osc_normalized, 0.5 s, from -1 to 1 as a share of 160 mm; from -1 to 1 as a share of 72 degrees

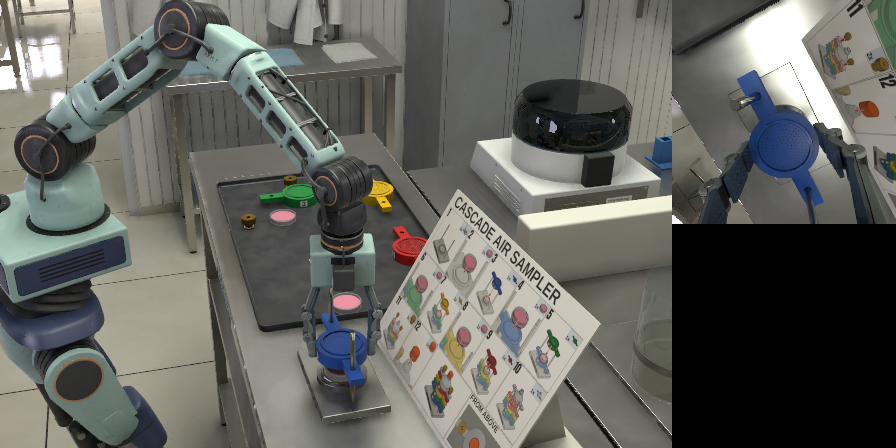R 264 -529 83, 0 2 -100, 84 -54 -1, 80. Base. Camera -413 -1474 910, 51 72 -47, 81 -58 -1

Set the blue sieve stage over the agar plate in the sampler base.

[-0.001, -0.004, -0.079, 0.000, 0.000, 0.000, 0.01, 0.000, 0.000, 0.000]
